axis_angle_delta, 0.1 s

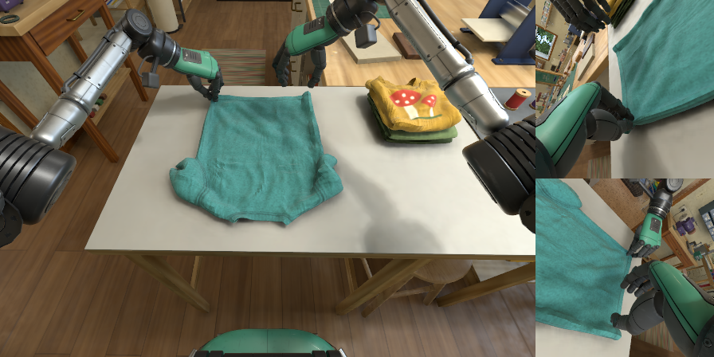R 642 -69 967, 17 1 -98, 13 99 4, 44, tips 15 17 124, 21 77 125, 4 77 125, -12 76 122, -28 78 109. L 696 145 891, 27 -3 -96, -19 98 -9, 0, tips 15 -43 124, 21 -53 126, 3 -48 126, -13 -47 122, -28 -49 109. Base. Head 0 46. Camera 135 0 1282, 60 0 -80, 0 -100 0

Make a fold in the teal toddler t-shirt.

right position: -3.3 2.7 0.8; rotation: -0.13 0.60 0.79 3.2; gripper: 4.4; thumb: 0.0 0.0 0.0; index: 0.0 0.0 0.0; middle: 0.0 0.0 0.0; ring: 0.0 0.0 0.0; little: 0.0 0.0 0.0
left position: 0.0 0.0 0.0; thumb: 0.6 -4.1 -2.6; index: -0.3 2.6 -1.3; middle: 0.3 1.3 -0.7; ring: 0.0 0.0 0.0; little: 0.0 0.0 0.0
base: 0.0 0.0 0.0
